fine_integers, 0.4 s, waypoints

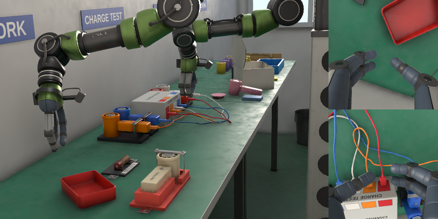R 361 -167 915, 1 6 -100, -1 100 6, 24, tips 0 -21 129, 12 20 130, -12 20 130. L 535 409 917, -1 -1 -100, -34 94 0, 24, tips 0 21 146, 12 -20 146, -12 -21 147. Base. Camera -116 1325 1263, 35 -90 -24, -94 -35 -5
36076,-16670,91493,-131,31309,938,2354,0,-2093,12916,1152,1979,13049,-1152,1963,13025,53548,40904,91660,5444,-30835,69,2446,0,2140,14550,1151,-1975,14638,-1152,-2056,14654,0,0,0

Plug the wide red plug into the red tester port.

done
